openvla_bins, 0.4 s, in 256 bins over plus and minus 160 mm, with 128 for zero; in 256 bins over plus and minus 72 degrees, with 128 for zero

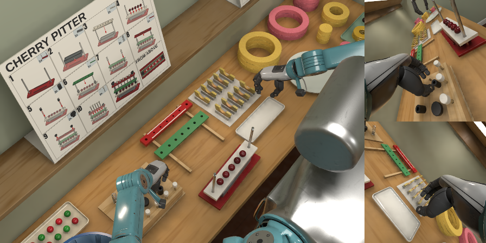R 281 -99 1591, -6 55 83, -89 -41 21, 29, tips 15 25 124, 24 69 126, 6 69 126. L -73 192 1471, 3 52 85, -38 79 -48, 28, tips 15 -26 124, 24 -68 125, 6 -68 125. Base. Camera 1383, 0 -58 -82

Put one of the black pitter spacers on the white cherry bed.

128 128 128 128 128 128 79 128 128 128 128 128 128 128 128 128 130 130 132 128 129 128 75 128 128 128 128 128 128 128 128 128 128 128 128
